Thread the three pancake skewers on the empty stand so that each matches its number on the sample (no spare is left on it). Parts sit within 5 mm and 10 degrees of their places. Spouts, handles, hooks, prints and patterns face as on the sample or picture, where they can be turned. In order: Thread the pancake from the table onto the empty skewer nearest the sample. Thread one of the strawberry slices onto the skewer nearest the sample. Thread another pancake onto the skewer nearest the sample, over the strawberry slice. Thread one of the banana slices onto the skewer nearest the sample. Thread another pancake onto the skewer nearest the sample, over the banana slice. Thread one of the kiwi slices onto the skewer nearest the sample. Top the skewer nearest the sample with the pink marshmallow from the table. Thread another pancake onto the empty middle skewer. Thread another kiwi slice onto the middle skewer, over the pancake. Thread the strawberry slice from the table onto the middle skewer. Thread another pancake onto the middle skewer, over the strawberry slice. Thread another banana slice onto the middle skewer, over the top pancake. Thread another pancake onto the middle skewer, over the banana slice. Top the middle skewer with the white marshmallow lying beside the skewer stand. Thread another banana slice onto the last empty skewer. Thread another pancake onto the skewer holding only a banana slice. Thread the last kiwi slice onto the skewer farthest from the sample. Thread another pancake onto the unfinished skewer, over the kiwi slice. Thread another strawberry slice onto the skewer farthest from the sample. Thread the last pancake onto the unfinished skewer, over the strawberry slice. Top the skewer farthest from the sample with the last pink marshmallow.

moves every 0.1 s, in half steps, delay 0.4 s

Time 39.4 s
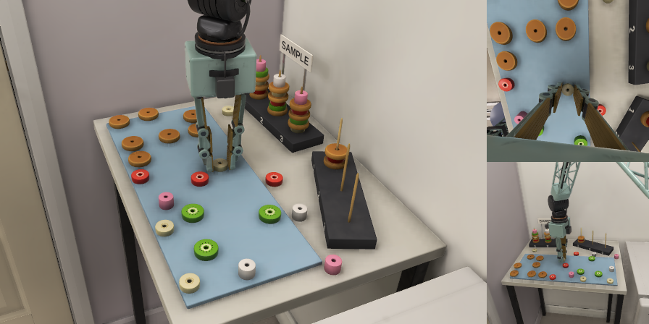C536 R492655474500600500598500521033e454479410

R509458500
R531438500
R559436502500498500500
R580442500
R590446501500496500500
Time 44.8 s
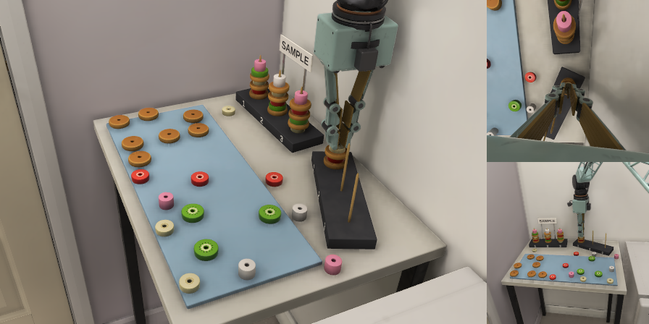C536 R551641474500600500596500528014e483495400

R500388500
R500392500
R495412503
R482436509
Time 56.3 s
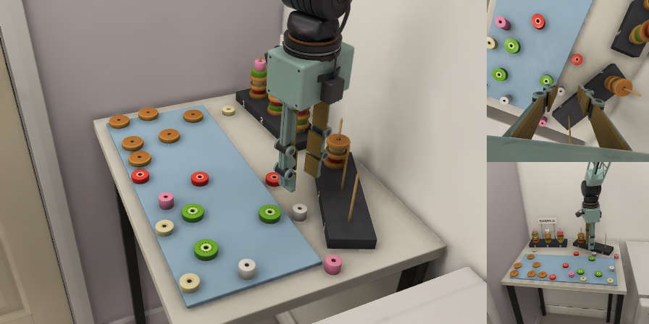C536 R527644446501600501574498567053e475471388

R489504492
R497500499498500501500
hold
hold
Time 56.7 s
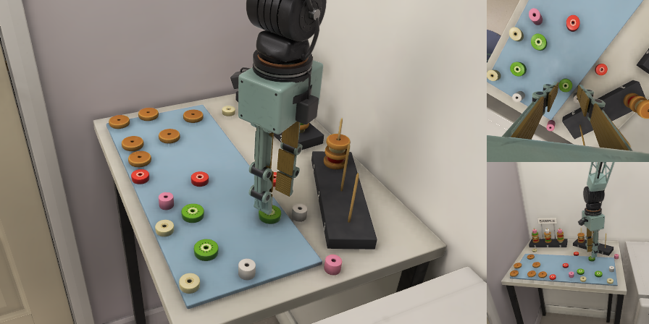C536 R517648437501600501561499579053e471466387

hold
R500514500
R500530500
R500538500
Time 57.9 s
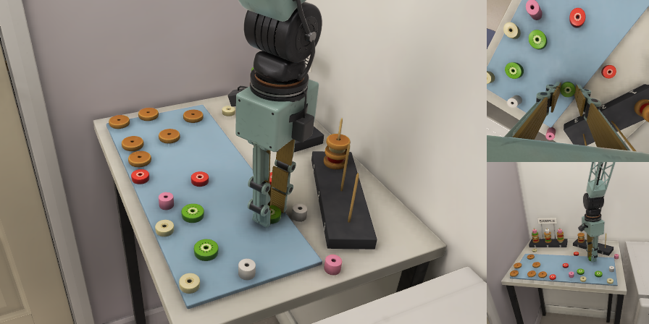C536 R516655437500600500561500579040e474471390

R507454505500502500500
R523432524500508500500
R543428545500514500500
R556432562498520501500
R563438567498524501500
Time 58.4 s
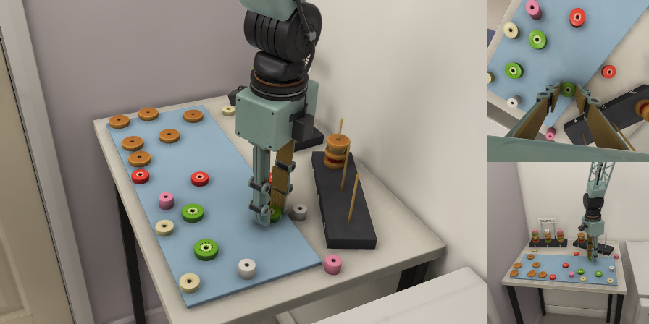C536 R516654437500600500561500579040e473470389

R567442571500526500500
R567444571502528499500
R567446571502528499500
R566452572502526499500
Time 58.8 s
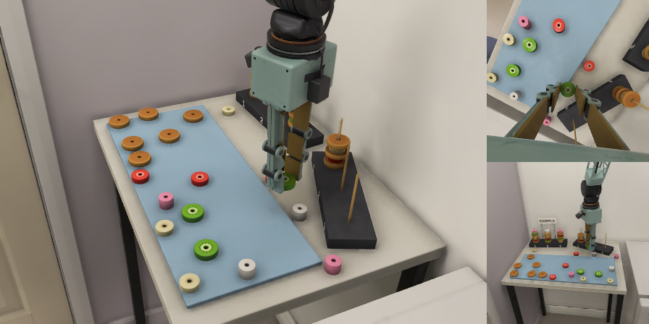C536 R524639445500600500569500573040e471466387

R565468570504522498500
R561482563503516496500
R547496548503510496500
R530502532
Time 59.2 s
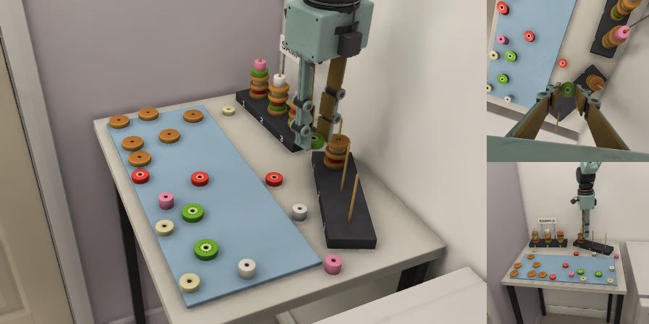C536 R537627459499600499582501558040e474472390

R514502515
hold
hold
hold
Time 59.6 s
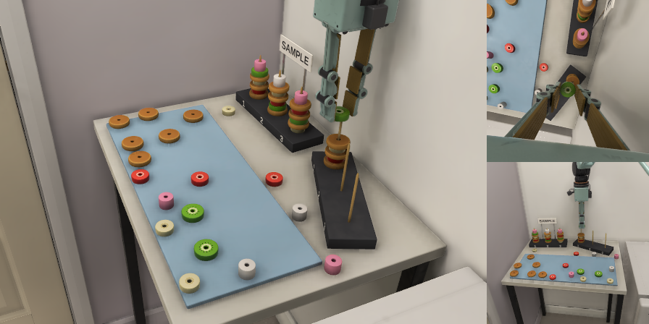C536 R549622472499600499588502547040e479484395

hold
hold
hold
R500510500
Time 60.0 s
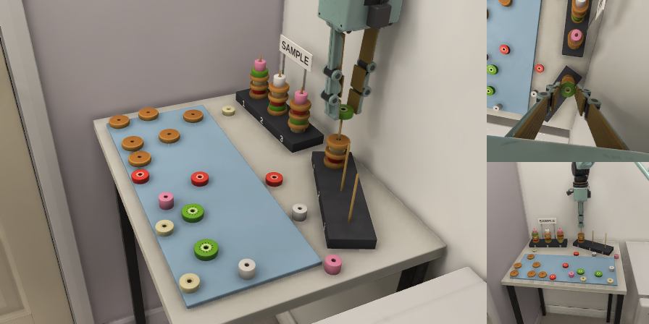C536 R551622474500600500588500547040e480486396

R500520500
R500524500
R500518500500500500508
R500510500
hold
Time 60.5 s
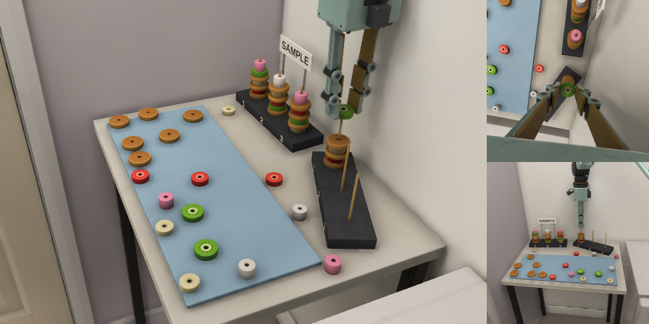C536 R551623474500600500588500547040e480485396

hold
R500494500
R500476500
R500460500500500500473
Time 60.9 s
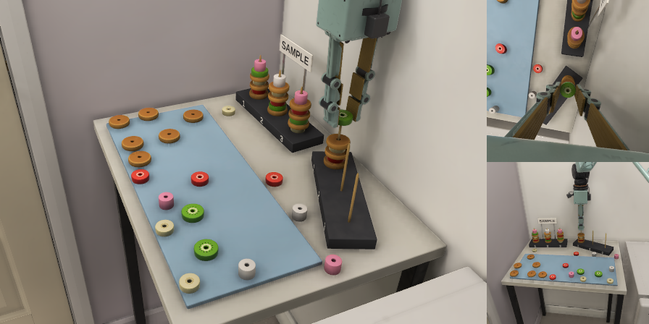C536 R551627474500600500588500547041e481487397

R500462500
R500482500
hold
hold
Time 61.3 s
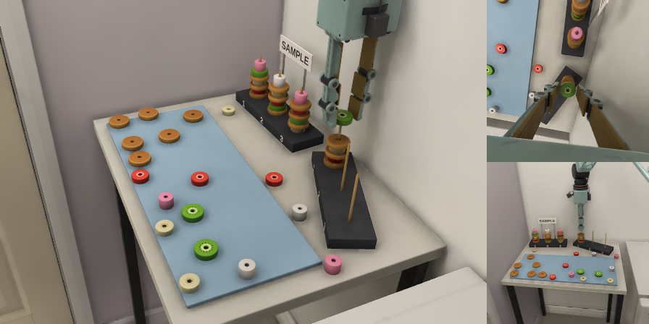C536 R551625474500600500588500547048e480486396

hold
hold
hold
R500516500
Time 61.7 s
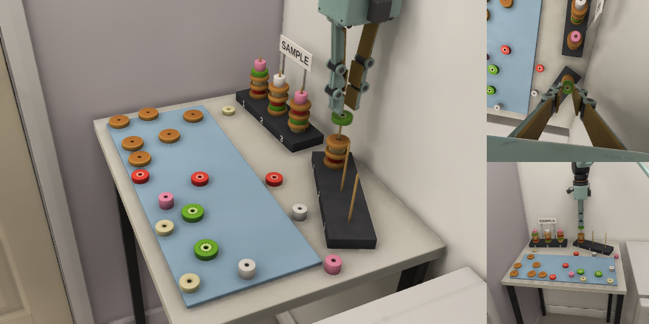C536 R551620474500600500588500547021e479484395

R500536500
R500558500
R500564500
R500554500
R500540500
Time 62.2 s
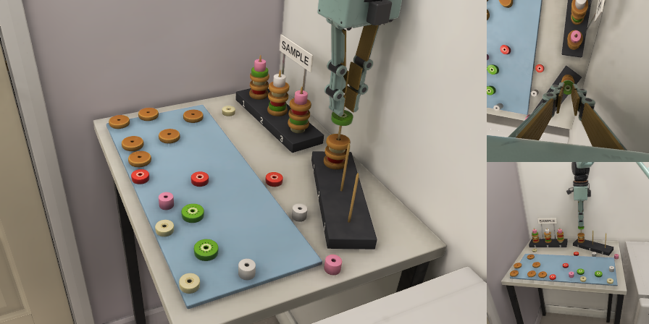C536 R551622474500600500588500547022e480485396

R500518500
R500506500
hold
hold
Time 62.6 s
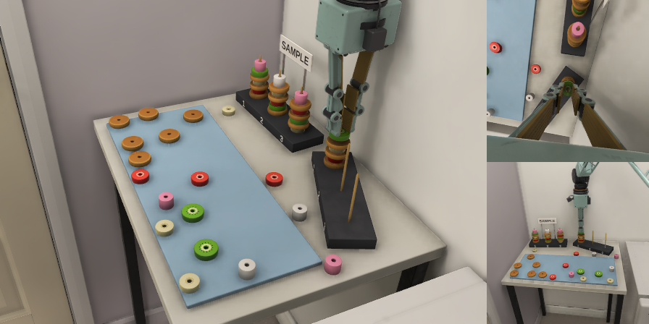C536 R551632474500600500588500547022e482491398

R500478500500500500517
R500454500
R500436496
R498442483
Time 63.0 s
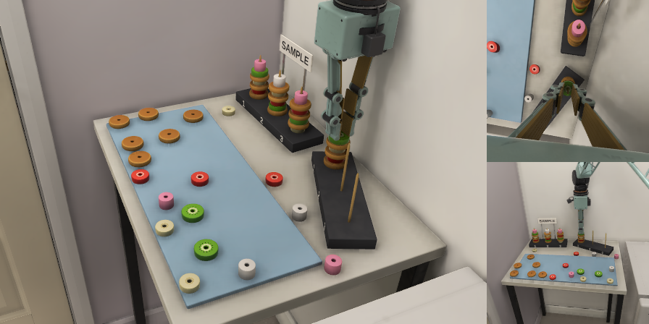C536 R551635474500600500588500547022e482492398

R494462452498498501500
R488480419498496501500
R486494397501492502500
R484498392501488502500
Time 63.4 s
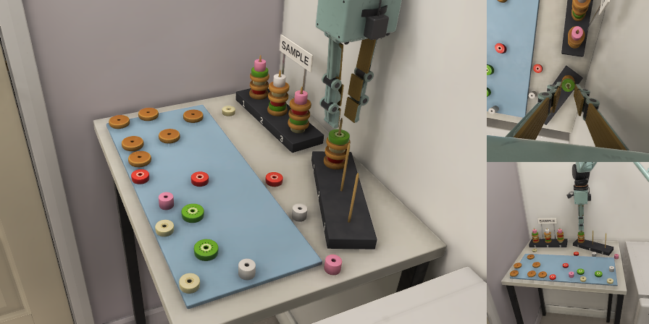C536 R551625474500600500588500547039e481487397

R482498388498488501500
R482498388496488502500
R483498387496486502500
R485500386496486502500
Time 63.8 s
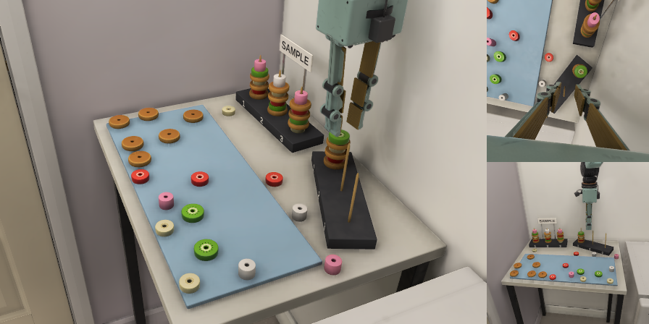C536 R548622456501600501586499551039e479474387

R484502389495488503500
R483508392495488503500
R486530406495488503500
R488558423496488502500
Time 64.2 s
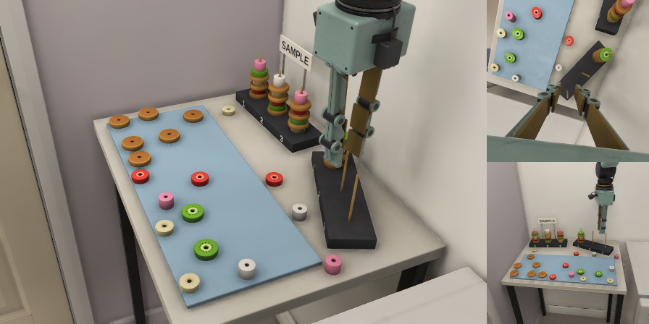C536 R545621433501600502581498559039e477460374

R494588454496488502500
R496598479496490502500
R500588496496492500500
R500568500
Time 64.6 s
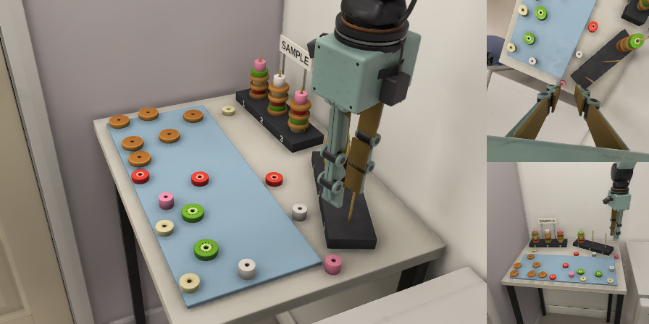C536 R542624413501600502576498565039e478453363

R499538498
R500518500
hold
hold
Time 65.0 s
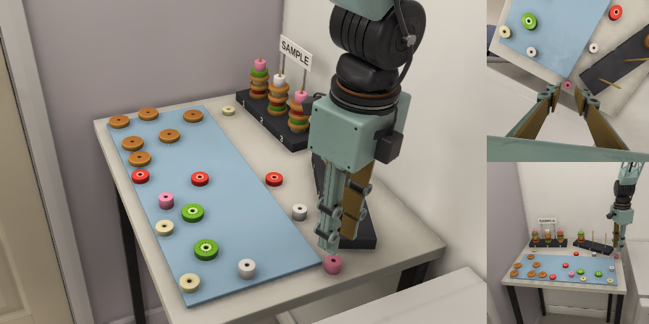C536 R541643407499600500571500571039e486462366

R499518498
R499536498
R500548500
R500542500500500500488
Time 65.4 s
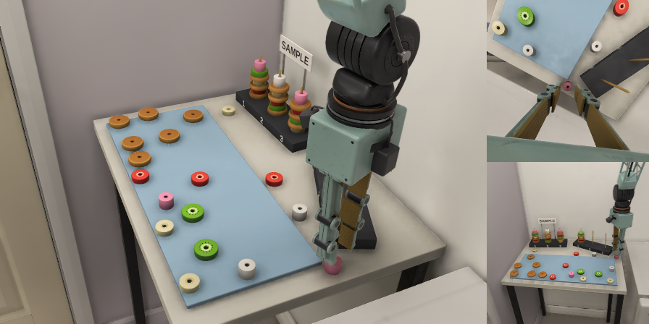C536 R541648407500600500570500571039e488466368

R500526500
R500512500
R500504500
hold
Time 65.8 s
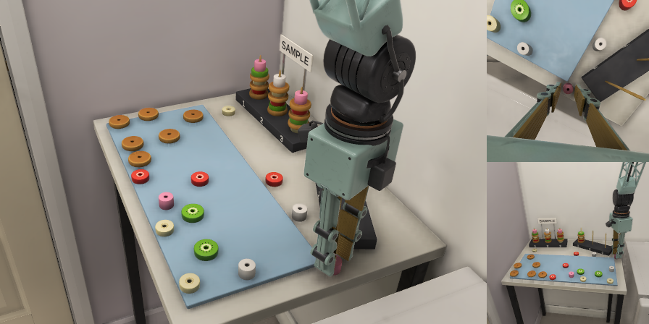C536 R541655407500600500570501571039e491470370

hold
hold
hold
hold
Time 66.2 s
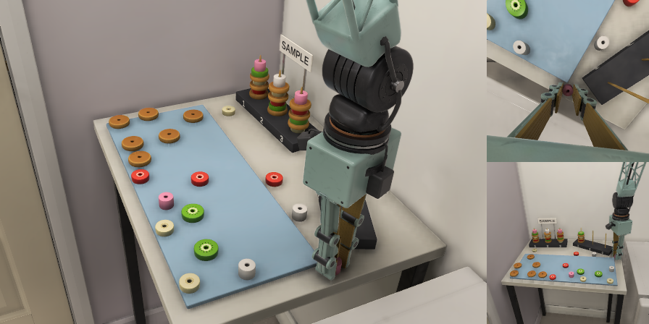C536 R541658407500600500570500571027e492472371

R500476500
R500448500
R500414500500502500500
R500398500500504500500
R501386502501508502500
R501388506499510503500
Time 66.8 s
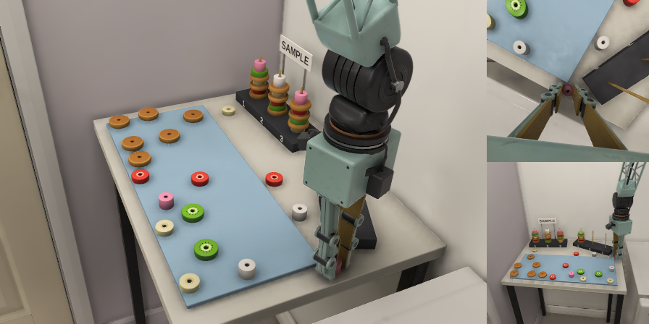C536 R541657407500600500570500571027e491471370

R506406526499512503500
R508428552498512501500
R513462583498512501500
R515490605498510501500
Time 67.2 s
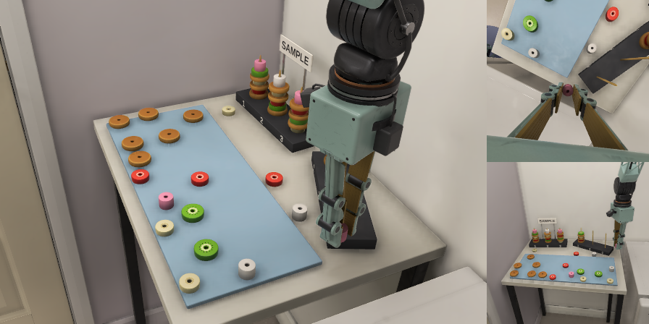C536 R541636407501600501573499569027e483458364

R517506614498512501500
R518506616500512500500
R518506616504512498500
R518508616504512498500
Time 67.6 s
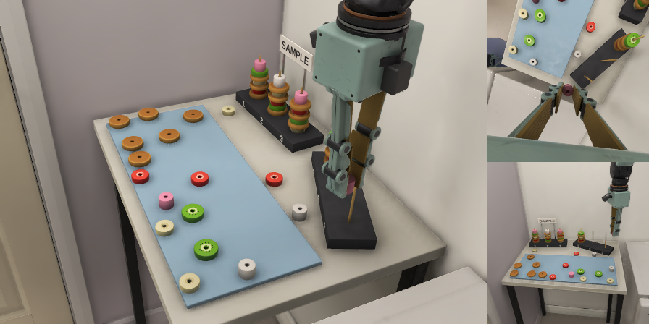C536 R542620416500600500578499562027e477452364

R516508615504512498500
R516508615504512498500
R516508606504508498500
R515506596505506497500
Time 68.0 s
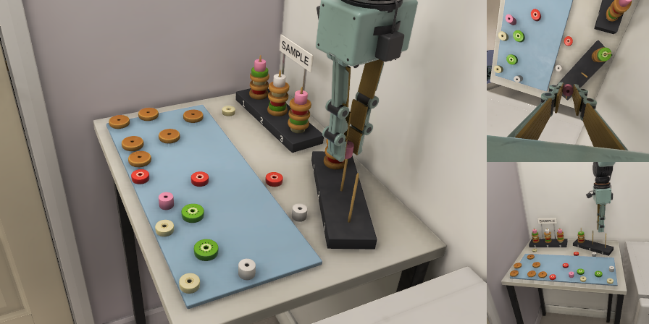C536 R546621440499600498583502555027e478464378

R511506571
R506504544
R504502521
hold
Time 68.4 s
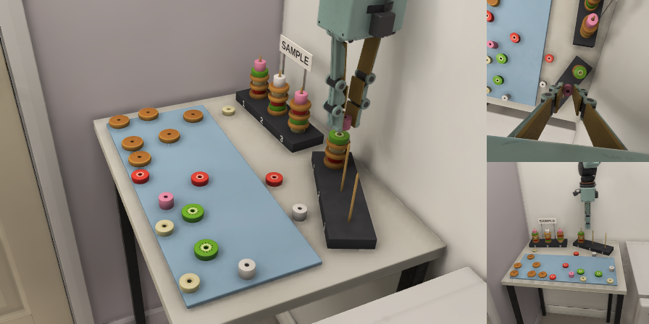C536 R549621463499600498588502548027e480479391

hold
R501500502
R501502502
hold
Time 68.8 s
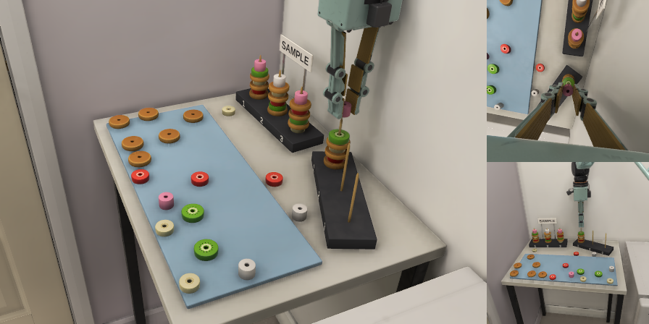C536 R551622474500600499588501547027e480486396

hold
R500510500
R500520500
R500524500
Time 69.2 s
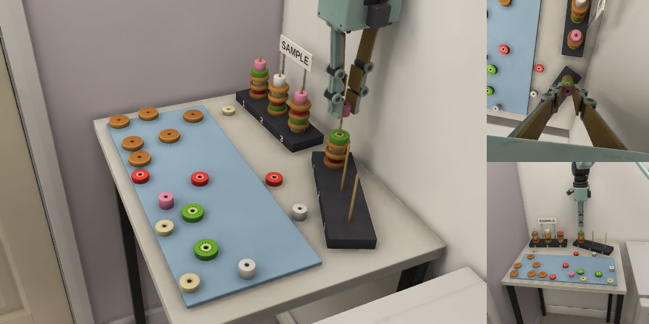C536 R551622474500600500588500547027e480485396

R500518500500500500508
R500510500
hold
hold
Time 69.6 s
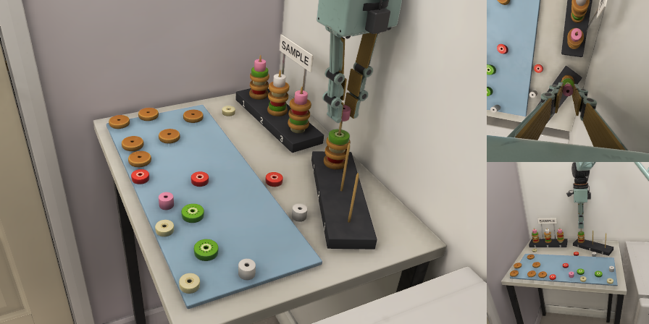C536 R551625474500600500588500547027e480486396

R500494500
R500468500
R500444500500500500479
R500448500
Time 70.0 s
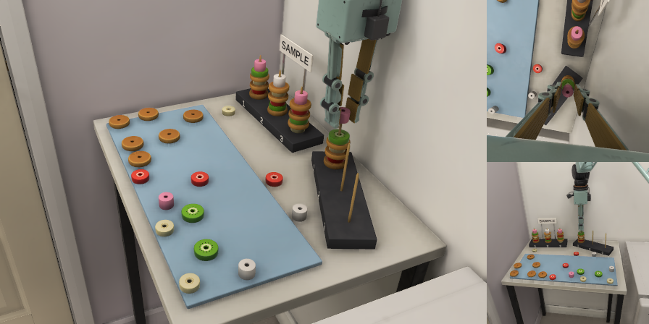C536 R551627474500600500588500547035e481488397

R500476500
R500496500
hold
hold
